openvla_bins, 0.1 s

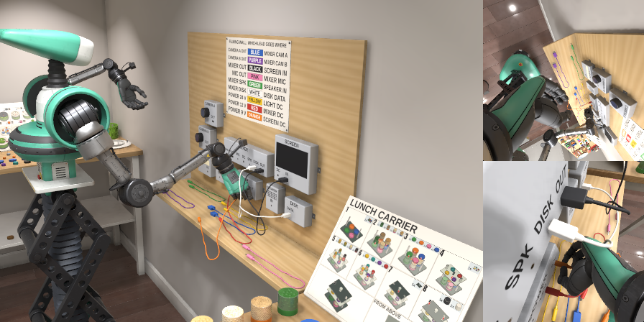R 20 132 1830, 26 60 75, 48 59 -64, 0, tips 16 36 106, 18 57 108, 7 45 63, -11 44 55, -22 42 50. L -418 -264 2099, 78 36 -51, 5 -85 -52, 20, tips 15 -29 124, 21 -64 125, 4 -65 125, -12 -65 122, -28 -67 109. Base. Camera 737, 1 -96 -28

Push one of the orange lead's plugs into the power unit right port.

126 128 127 130 123 125 1 128 128 128 128 128 128 128 128 128 128 128 128 128 128 128 128 128 128 128 128 128 54 128 128 128 128 128 128 128 128 128 128 128 128 128 128 128 128 128 128
